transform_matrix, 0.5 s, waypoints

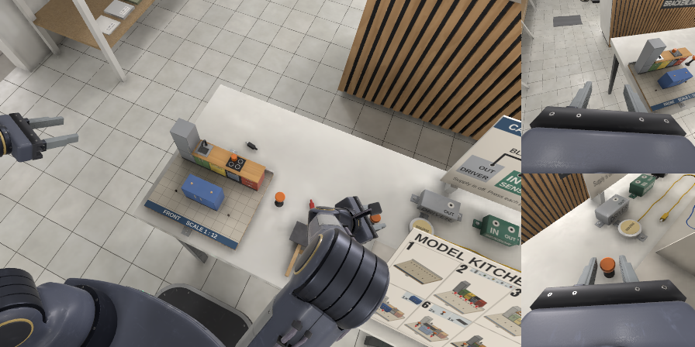R 595 -380 873, 56 -57 -60, -71 -71 0, 41. L 417 397 1030, 77 -28 -58, -34 -94 0, 59. Base. Camera 237 -212 1687, 38 18 -91, 43 -90 0
right matrix: 0.426 -0.709 0.562 0.595 -0.428 -0.706 -0.565 -0.380 0.797 0.000 -0.604 0.873; gripper: 0.041
left matrix: 0.539 -0.344 0.769 0.417 -0.199 -0.939 -0.280 0.397 0.818 -0.002 -0.575 1.030; gripper: 0.059
base: 0.000 0.000 0.000

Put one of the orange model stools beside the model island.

right matrix: 0.426 -0.708 0.562 0.596 -0.428 -0.706 -0.565 -0.380 0.797 0.000 -0.604 0.878; gripper: 0.016
